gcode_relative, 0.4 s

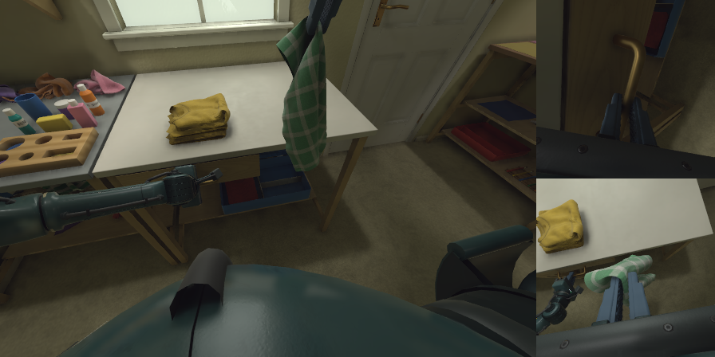R 480 -193 1143, 50 -1 -87, -1 -100 1, 9. L 575 106 717, 69 -1 -72, -72 1 -69, 12. Base. Head -14 48. Camera 105 -19 1224, 64 -16 -75, -24 -97 0

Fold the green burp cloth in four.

T1 G91 G1 X0.0 Y0.0 Z0.0 A0.0 B0.0 C0.0 S6.2
T2 G91 G1 X6.1 Y0.2 Z-0.1 A-0.1 B-0.5 C0.2 S0.4
